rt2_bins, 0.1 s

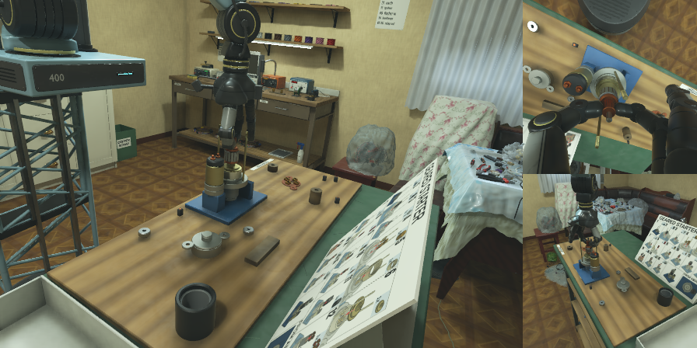R 551 119 181, 1 3 -100, -27 96 3, 14, tips 0 -21 157, 30 100 174, 0 16 159, -30 95 176. Base. Camera 913 -564 426, -35 86 -38, 91 41 10

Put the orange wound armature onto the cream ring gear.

0 128 128 128 128 128 128 230 128 128 128 128 128 128 128 129 128 128 128 128 128 128 128
